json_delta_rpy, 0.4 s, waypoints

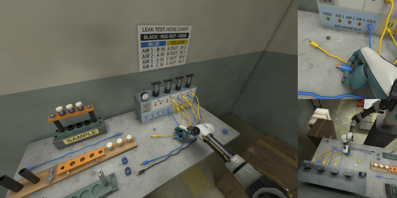R 456 -402 842, 5 48 -88, 100 -10 0, 2, tips 18 33 106, 18 58 108, 6 44 69, -10 41 60, -21 40 55. Base. Head -22 33. Camera 82 -39 1500, 77 -31 -56, -38 -93 0

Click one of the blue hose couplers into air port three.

{"arm": {"position": {"x": 0.3, "y": -0.1, "z": 1.5}, "rotation": {"roll": 0.1, "pitch": 0.0, "yaw": 0.0}, "grip": 0.00, "thumb": {"thumb_x": 3.0, "thumb_y": 25.7, "thumb_z": -18.0}, "index": {"index_x": 6.1, "index_y": -26.2, "index_z": -20.2}, "middle": {"middle_x": 0.0, "middle_y": 0.0, "middle_z": -4.9}, "ring": {"ring_x": 0.1, "ring_y": 1.2, "ring_z": -4.4}, "little": {"little_x": -0.4, "little_y": 1.0, "little_z": -3.3}}, "base": {"forward": 0.0, "left": -0.1, "turn_left": 0.0}}
